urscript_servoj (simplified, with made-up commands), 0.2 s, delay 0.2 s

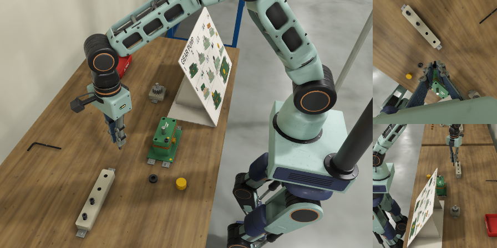R joints -1 35 28 87 -18 63 -29, 541 186 167, 0 -1 -100, 88 -47 0, 12. Torso joints 409. Base. Camera 254 703 822, 12 -68 -72, -98 -21 3
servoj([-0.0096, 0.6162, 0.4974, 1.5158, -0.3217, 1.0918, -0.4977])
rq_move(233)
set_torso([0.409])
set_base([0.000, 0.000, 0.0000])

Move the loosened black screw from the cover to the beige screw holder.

servoj([-0.1655, 0.8336, 0.5053, 1.2505, -0.4038, 1.1494, -0.4966])
rq_move(255)
